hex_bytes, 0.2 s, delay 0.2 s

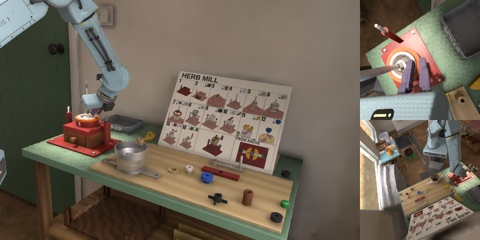R -278 314 1029, -45 76 47, 71 -1 70, 12. Base. Camera 429, 2 30 95, 100 -7 0

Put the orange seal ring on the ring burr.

7A381269F7B8807855D1A800800800
